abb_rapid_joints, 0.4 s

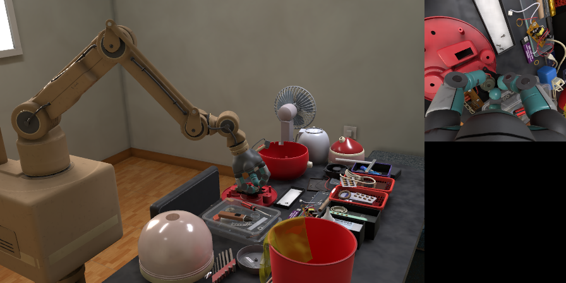R joints 62 53 140 -4 67 82, 344 -618 81, 13 -37 -92, -81 -57 12, 25, tips 0 -29 118, 14 8 113, -21 12 117. Torso joints 75. Camera -758 -1199 665, 78 53 -33, 54 -84 -5
MoveAbsJ [62.0,53.4,139.8,-3.9,67.3,82.4], vmax, fine, tool0;
g_MoveTo 25.1;
Set_thumb [0.0,-28.5,118.4];
Set_index [13.6,7.9,112.7];
Set_middle [-21.3,12.3,117.4];
Set_torso [75.1];

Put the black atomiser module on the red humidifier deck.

MoveAbsJ [61.7,54.7,142.0,-3.7,67.5,82.5], vmax, fine, tool0;
g_MoveTo 10.3;
Set_thumb [0.0,-20.7,114.5];
Set_index [13.5,7.7,112.5];
Set_middle [-13.4,7.4,112.3];
